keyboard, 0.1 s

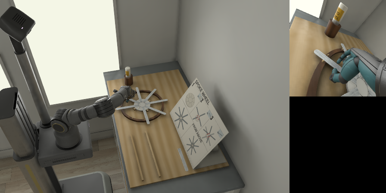R -120 1310 1355, -18 98 11, 52 0 86, 11, tips 14 21 91, 15 53 92, 6 38 53. Base. Camera 1330, -1 69 73, 100 2 0

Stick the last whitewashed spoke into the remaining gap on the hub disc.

> z5 middle 0 0 1
